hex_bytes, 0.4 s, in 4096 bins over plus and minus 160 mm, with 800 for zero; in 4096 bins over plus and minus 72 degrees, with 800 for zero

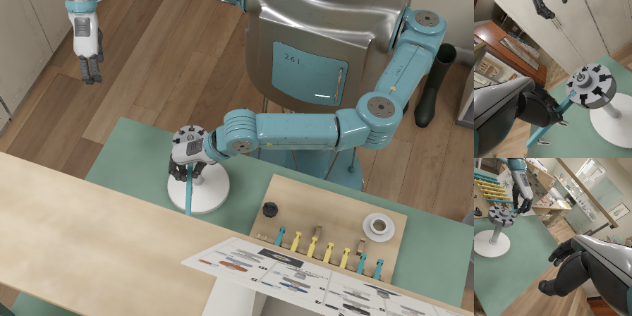R -345 1067 870, 0 100 0, -4 0 -100, 44, tips 15 17 124, 22 76 125, 4 76 125. L -135 1174 652, -8 100 -5, 100 8 -5, 7, tips 14 -37 125, 20 -59 127, 4 -58 127. Base. Camera 1400, -2 86 51, 100 2 0

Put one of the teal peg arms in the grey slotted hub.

8008008008008008008BC800800800800800800800800800800800800800800800EEC7FB8C983A7FC7B28187F1797830800800800
